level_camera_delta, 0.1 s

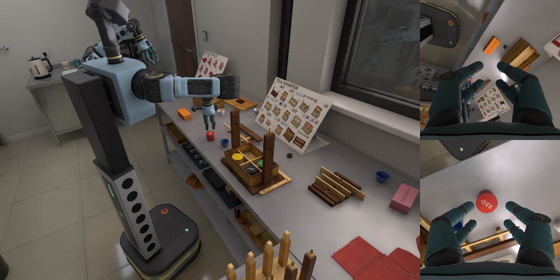R -60 653 1172, -2 99 11, -15 -11 98, 52, tips 19 -34 131, 19 34 131, -19 34 131, -19 -34 131. L -382 352 1467, 29 96 4, 41 -16 90, 22, tips 19 19 131, 19 -19 131, -19 -19 131, -19 19 131. Base. Camera 753, -5 54 84, 100 9 0

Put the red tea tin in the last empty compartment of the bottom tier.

R499523499501500500501t500499500i500500500m500501500 L500500499500500500501i500500500m500500500r500501500 B500500500
